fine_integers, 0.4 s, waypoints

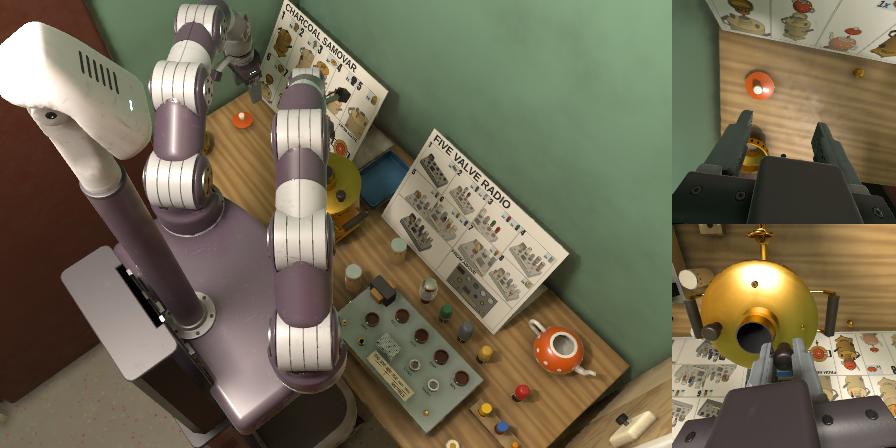R 370 210 301, 0 -2 -100, -17 99 -2, 20. L 403 545 183, 1 1 -100, 0 -100 -1, 66. Base. Camera -80 -465 1483, 28 37 -88, 78 -62 -2
37012,21016,30076,2629,-31248,301,2048,40318,54497,18343,-31363,2,-150,6636,0,0,0

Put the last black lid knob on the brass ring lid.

36778,23419,26856,8424,-30186,152,50,40335,54469,18347,-31362,2,-143,6636,36,-87,-7
